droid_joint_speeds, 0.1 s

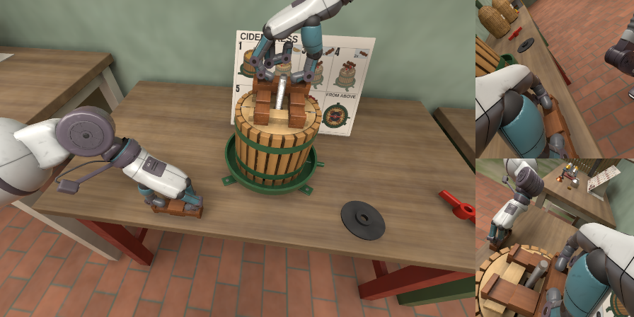R joints -14 131 52 108 141 -49 -40, 671 -128 266, -10 4 -99, 23 97 1, 20, tips 24 30 134, 27 84 136, 9 56 79. L joints 97 63 -73 128 100 -62 -45, 509 133 30, 0 -1 -100, 20 98 -1, 31, tips 24 -23 134, 25 -93 136, 9 -55 93. Torso joints 280. Base. Camera 255 -5 505, 64 -4 -76, -7 -100 0

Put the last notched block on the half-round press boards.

[-0.03, 0.00, -0.01, 0.02, -0.02, 0.04, 0.00, 0.96, 0.010, 0.001, 0.000, 0.000, 0.000, 0.000, 0.000, 0.000, 0.000, -0.03, 0.00, -0.01, -0.01, -0.03, 0.02, -0.01, 0.74, 0.000, 0.000, 0.000, 0.000, 0.000, 0.000, 0.000, 0.000, 0.000, 0.000, 0.000, 0.000, 0.00]
